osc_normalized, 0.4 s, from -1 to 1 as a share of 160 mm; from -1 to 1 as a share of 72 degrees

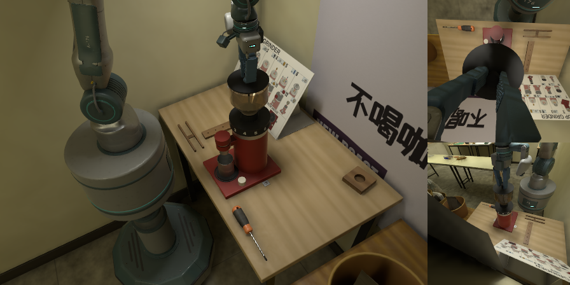R 455 -123 411, 0 0 -100, 12 99 0, 22. Base. Camera 157 -874 980, 15 67 -73, 94 -32 -10

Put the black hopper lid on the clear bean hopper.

[0.003, -0.006, -0.053, 0.000, -0.005, 0.000, 0.72, 0.000, 0.000, 0.000]
